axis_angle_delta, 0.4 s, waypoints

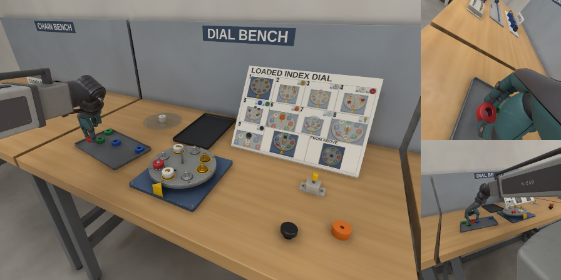R 611 203 58, 0 0 -100, 35 94 0, 29, tips 15 25 122, 23 69 123, 7 69 123, -8 29 68, -17 31 59. Base. Camera 138 -590 494, 74 45 -50, 50 -86 -3

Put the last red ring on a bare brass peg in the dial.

position: 0.6 -6.8 2.6; rotation: -0.01 -0.01 -1.00 10.1; gripper: 1.4; thumb: 0.0 0.5 -0.1; index: 0.0 -0.3 -0.1; middle: -0.1 -0.3 0.0; ring: 0.0 0.1 -0.2; little: 0.1 0.0 0.1
base: 0.0 0.0 0.0
